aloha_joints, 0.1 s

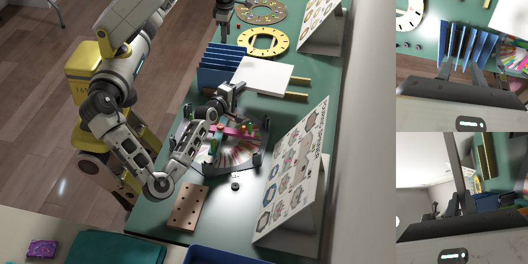R joints 48 29 -65 115 -148 23 -65, 444 99 176, 44 89 -9, -5 -8 -100, 15. L joints 122 78 -99 116 106 -107 37, 344 345 223, 0 0 -100, -7 -100 0, 41. Torso joints 349. Base. Camera 611 -1177 1227, -18 69 -70, 98 21 -5
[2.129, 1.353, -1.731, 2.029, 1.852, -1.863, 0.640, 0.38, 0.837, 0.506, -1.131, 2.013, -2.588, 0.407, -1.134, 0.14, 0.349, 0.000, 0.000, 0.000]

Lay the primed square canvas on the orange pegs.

[2.129, 1.353, -1.732, 2.030, 1.851, -1.863, 0.640, 0.38, 0.687, 0.674, -1.034, 2.177, -2.536, 0.333, -1.224, 0.10, 0.349, 0.000, 0.000, 0.000]
